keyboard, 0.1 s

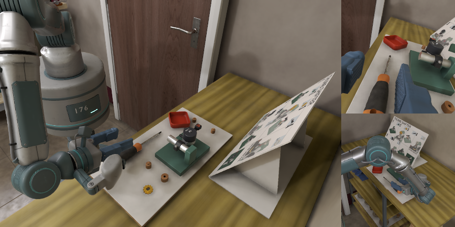R -101 492 470, 65 28 71, 74 0 -67, 47. Base. Camera 585, 3 62 78, 100 -5 0

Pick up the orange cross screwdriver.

> f7
